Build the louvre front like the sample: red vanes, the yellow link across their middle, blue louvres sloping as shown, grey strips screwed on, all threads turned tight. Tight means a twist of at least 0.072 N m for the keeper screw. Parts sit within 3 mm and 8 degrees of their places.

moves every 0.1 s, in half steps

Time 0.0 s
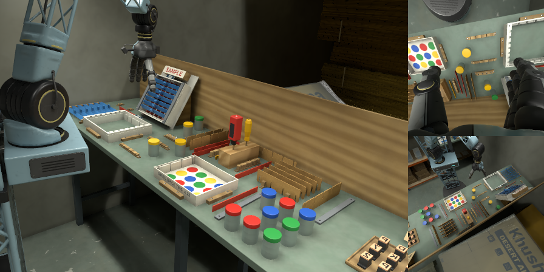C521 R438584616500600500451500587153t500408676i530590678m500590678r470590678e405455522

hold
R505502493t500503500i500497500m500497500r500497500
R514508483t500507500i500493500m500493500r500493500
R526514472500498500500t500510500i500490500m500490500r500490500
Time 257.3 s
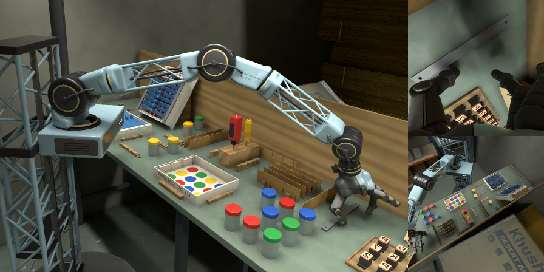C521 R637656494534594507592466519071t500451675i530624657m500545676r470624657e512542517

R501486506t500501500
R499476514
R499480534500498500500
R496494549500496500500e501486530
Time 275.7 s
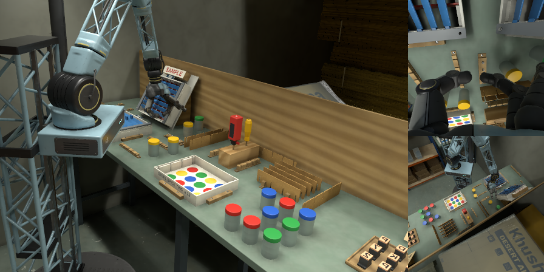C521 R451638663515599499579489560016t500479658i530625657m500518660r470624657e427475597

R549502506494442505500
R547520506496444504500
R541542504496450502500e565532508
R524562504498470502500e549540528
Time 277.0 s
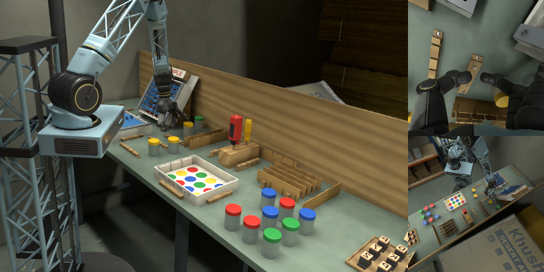C521 R461655663513599505548489587016t500479658i530627655m500518660r470624657e442486603

hold
R501516506488502503500i500499501
R501526506484504503500i500499501
R501532508
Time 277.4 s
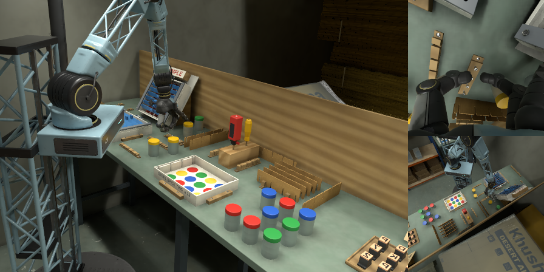C521 R460656663513599505549489587016t500479658i530629653m500518660r470624657e442486604

R503534512482502504500i500496504
R505532514i500494506
R507530515i500492508
R508528517i500489511
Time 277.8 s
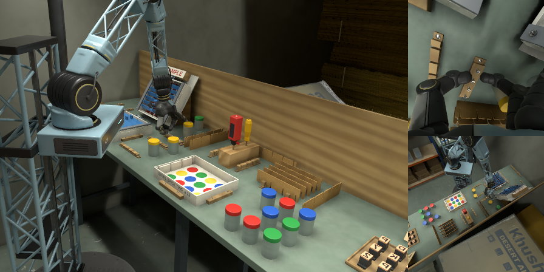C521 R460658662514599507549487586016t500479658i530635647m500518660r470624657e440487606

hold
Ri500486514
Ri500484515
R506520524i500481518
R506514522i500479519
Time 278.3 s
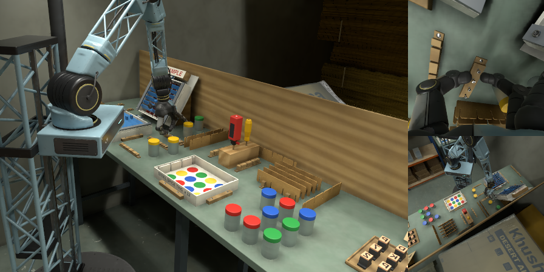C521 R460658662514599507548487587016t500479658i530632649m500518660r470624657e440487606

R508506521i500476519
R506494520i500476519
R507488515i500481515
R509486505i500486509
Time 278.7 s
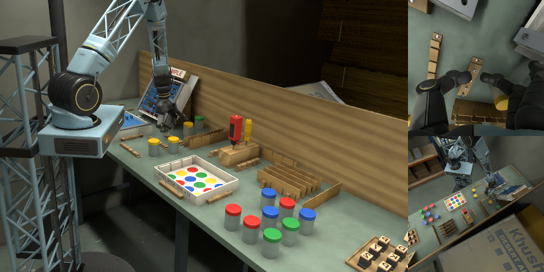C521 R460655664513599504548490587016t500479658i530612666m500518660r470624657e442486604

R506488501i500493505
R502492500i500501499
Ri500512492
Ri500515490
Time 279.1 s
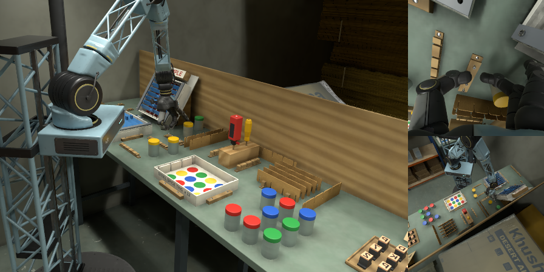C521 R460654664512599498550496587016t500479658i530610668m500518660r470624657e444487604

hold
Ri500508494
Ri500506495
Ri500507494
R498500502i500508493
Ri500508493
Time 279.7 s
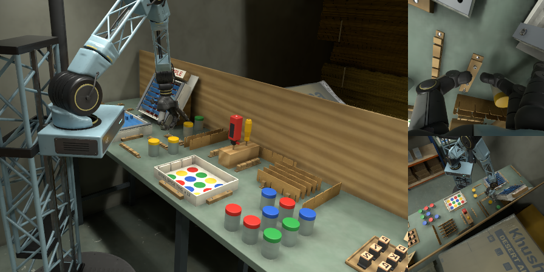C521 R461654664511599497551497586016t500479658i530622660m500518660r470624657e445488604

R498500502500502498500i500507493
R498500504500504498500
R498500502498506498500i500504496
R500500500498506496500i500502498
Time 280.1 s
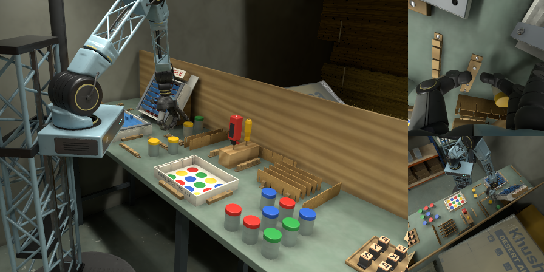C521 R460654664512599495554497584016t500479658i530624657m500518660r470624657e443488605

R500502500498508496500i500505495
R500504500500508498500i500503497
R500508500500506498500i500502498
R500512500
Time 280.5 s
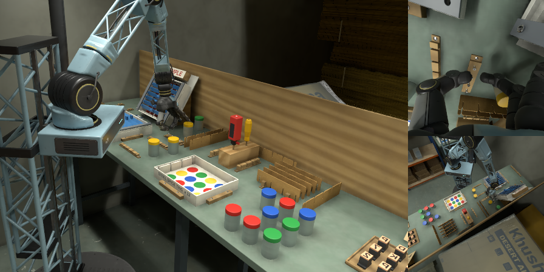C521 R460655664514599494558497581016t500479658i530624657m500518660r470624657e441488607

R498510500
hold
Ri500502498
hold
hold
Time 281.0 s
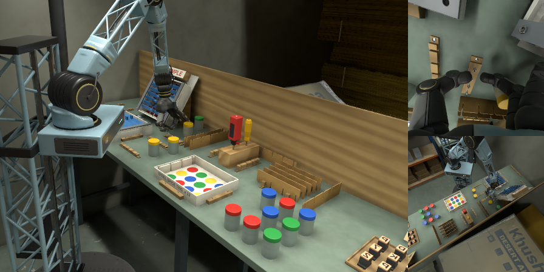C521 R460656664514599494558497581016t500479658i530624658m500518660r470624657e441489608

R500506496502500500500
R499510494504500500500
R499514494506500497500
R500514498
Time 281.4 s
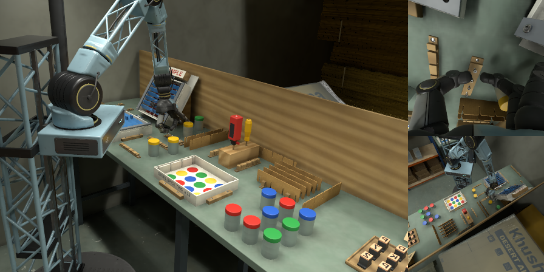C521 R460658664515599496558494581016t500479658i530623658m500518660r470624657e440489609

R500512498
R502510500
R500506500
hold
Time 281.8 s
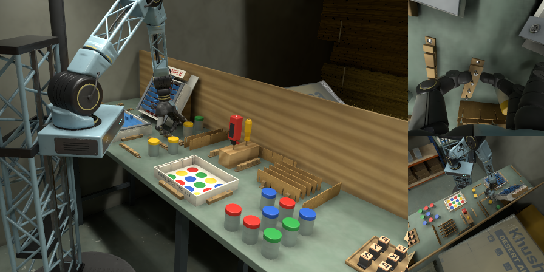C521 R460660664515599497558494581016t500479658i530623658m500518660r470624657e440491610

hold
hold
Rt500504500i500501499m500497500
Rt500505500m500495500
Rt500505500
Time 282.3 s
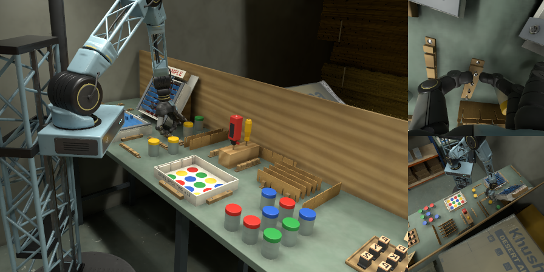C521 R460660664515599497558494581010t500483658i530622659m500515660r470624657e440490610

Rt500504500i500502498m500495500
Rt500504500m500495500
Rt500504500m500495500
Rt500504499m500495500
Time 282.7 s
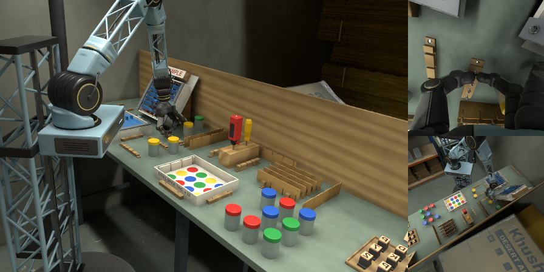C521 R460660664515599497558494581002t500486659i530622660m500511661r470624657e440490610

Rt500500499m500499499
Rt500501498i500501499m500496497r500497502
Rt500502497i500497503m500495496r500493506
Rt500503498i500494505m500495497r500492506
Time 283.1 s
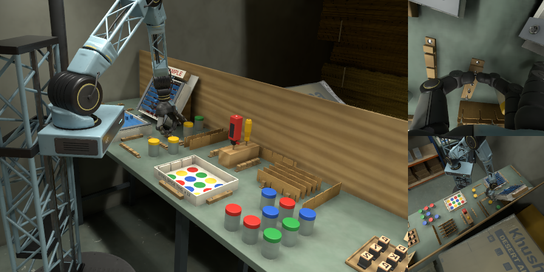C521 R460660664515599497558494581002t500486658i530620662m500510660r470620661e440490610

Ri500493505m500495498r500492506
Ri500494505r500492506
Ri500495504r500492505
Rt500504498i500494504r500492505
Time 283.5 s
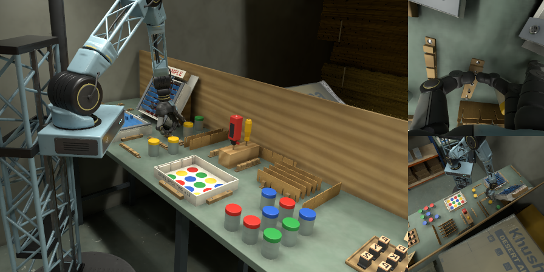C521 R460660664515599497558494581001t500485658i530613667m500510660r470610668e440490610

Ri500497502r500492505
R500498498
R500490498r500494504
R500482500
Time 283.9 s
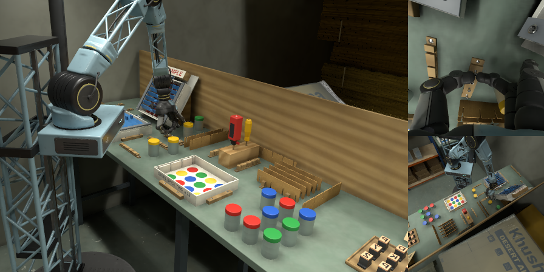C521 R460659664515599497558493581001t500486658i530607671m500510660r470603672e440490610

R500478500
R500476498r500498501
R500474498
R500476500
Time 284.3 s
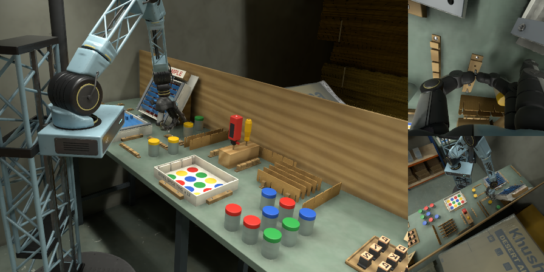C521 R460655664515599497558493581001t500486658i530607671m500510660r470601673e439487607

R500486500
hold
hold
R500486498
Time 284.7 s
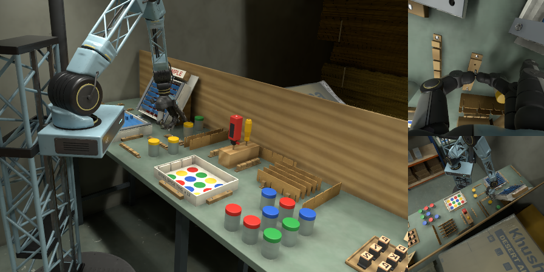C521 R460653664515599497558494581001t500486658i530607671m500510660r470600674e439486605

R500468498
R500444500
R500426500
R502408498e492456436
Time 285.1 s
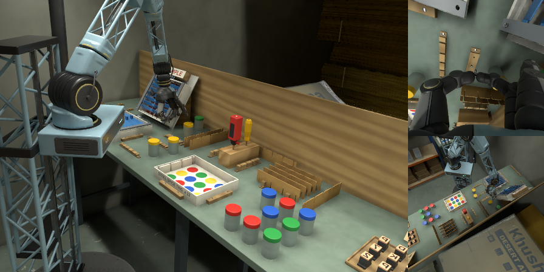C521 R460640664515599497558493581001t500486658i530607671m500510660r470600674e437480598

R500396498
R498390500
R488392505500498500500
R463410515500494500500
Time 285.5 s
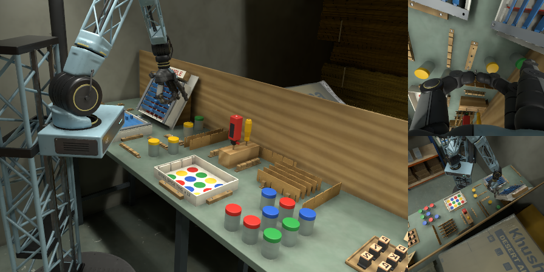C521 R459617664516599498557492582001t500486658i530607671m500510660r470600674e432470584

R436432526498488500500
R413464538498484500500
R404488547498482502500
R402498551500482502500
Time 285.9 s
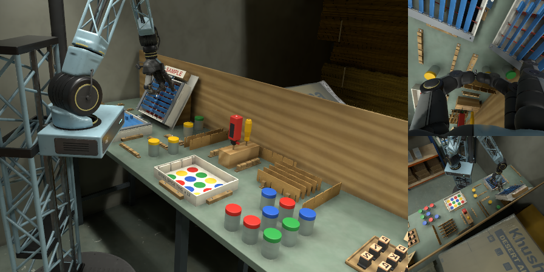C521 R440610673515599499547494588001t500486658i530607671m500510660r470600674e425467583

R405500555500480500500
R405502557500480500500
R409500563500480500500
R414500566500480502500
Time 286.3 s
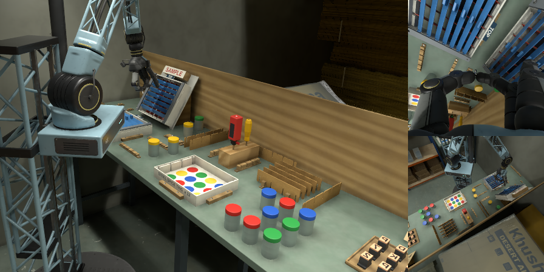C521 R421610686516599501533494594001t500486658i530607671m500510660r470600674e421471592

R416500570500482502500
R423500575502482500500
R425500579502480500500
R427500581502480500500
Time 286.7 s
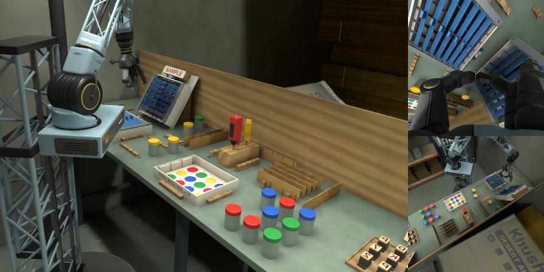C521 R404610702515599503520494598001t500486658i530607671m500510660r470600674e418477604

R433500584502482500500
R438504588500482500500
R442512588500482502500
R455542574502484502500
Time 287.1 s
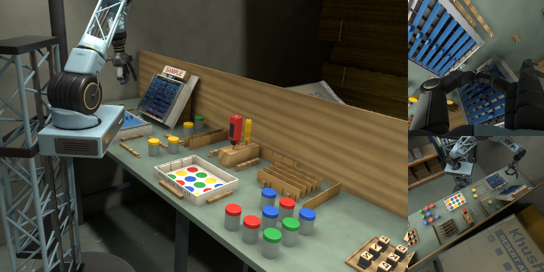C521 R391612721514599504507495600001t500486658i530607671m500510660r470600674e414488618

R467572553502488500500e494560561
R482594528
R495602511504498500500
R502596500
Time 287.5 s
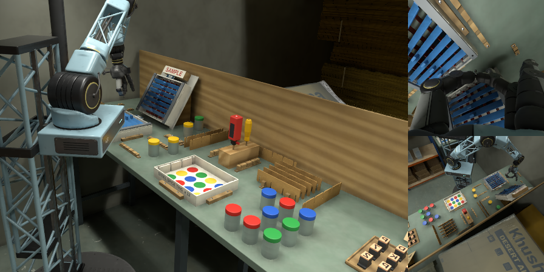C521 R387632726515599505503494600001t500486658i530607671m500510660r470600674e413500630

R502580496
R502558498
R500538498
R500516498
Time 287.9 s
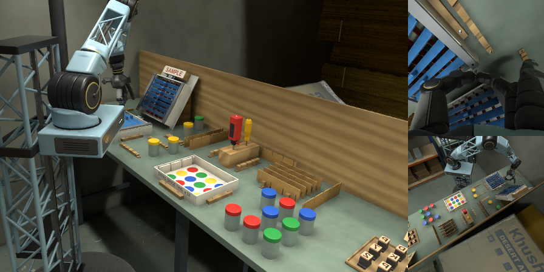C521 R387644726514599506503493600001t500486658i530607671m500510660r470600674e412506635

hold
hold
hold
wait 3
R498504496
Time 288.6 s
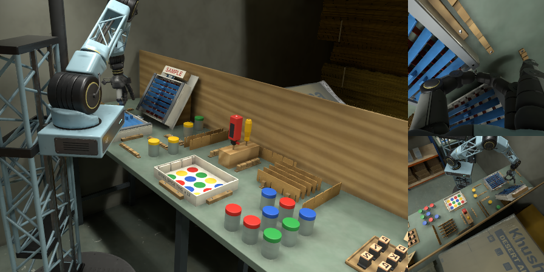C521 R387644726514599506503493600001t500486658i530607671m500510660r470600674e412506635

R493508493
R493510493
R495508494
R498508496
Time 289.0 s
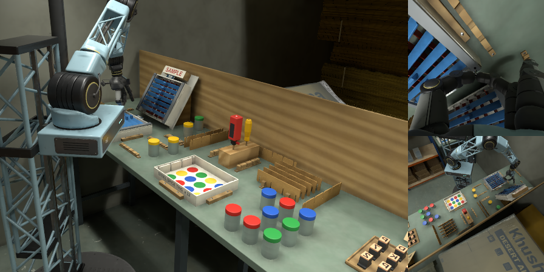C521 R386646725514599506503493600001t500486658i530607671m500510660r470600674e411506635

R500508498
R500508500
R500508500
hold
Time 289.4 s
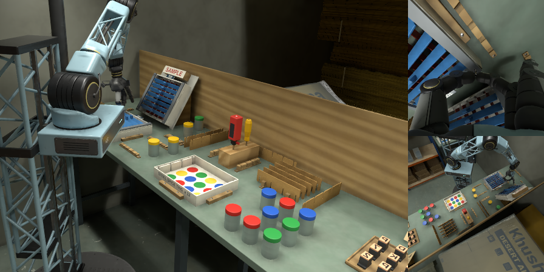C521 R386648725514599506503493600001t500486658i530607671m500510660r470600674e411507636

hold
hold
R500502498
R500506500
R500506500
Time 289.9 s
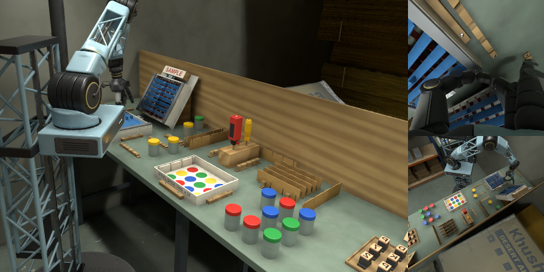C521 R386648725514599506503493600001t500486658i530607671m500510660r470600674e411508636

hold
Rt500503499m500494497
hold
Rt500502499i500503498m500496498
